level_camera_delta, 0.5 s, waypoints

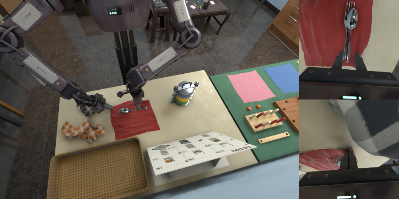R -249 822 423, 56 82 14, -25 1 97, 1. L -71 775 429, 0 100 0, -24 0 97, 30. Base. Camera 844, 1 86 51, 100 -1 0

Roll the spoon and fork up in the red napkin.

R500500500500500500499 L550506535500500500500
